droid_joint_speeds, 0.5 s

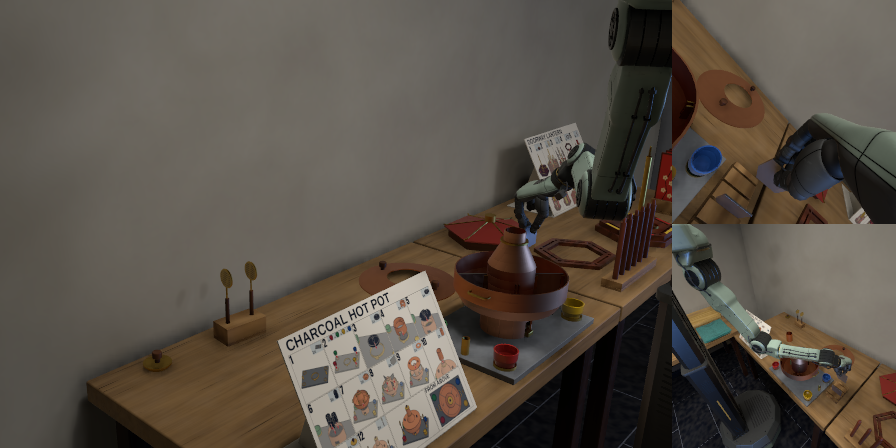R joints 51 27 68 32 -65 -70, 577 -439 190, 11 -20 -97, 98 17 7, 0, tips 19 47 148, 30 63 150, 7 64 149, -13 52 67. Torso joints 794. Base. Camera -566 1192 872, 73 -60 -34, -63 -78 2

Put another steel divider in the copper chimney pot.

[0.07, -0.28, 0.96, -0.06, -0.62, 0.31, 1.00, 0.000, 0.000, 0.000, 0.000, 0.000, 0.000, 0.000, 0.000, 0.000, 0.000, 0.000, 0.000, 0.000, 0.000, 0.000, 0.000]
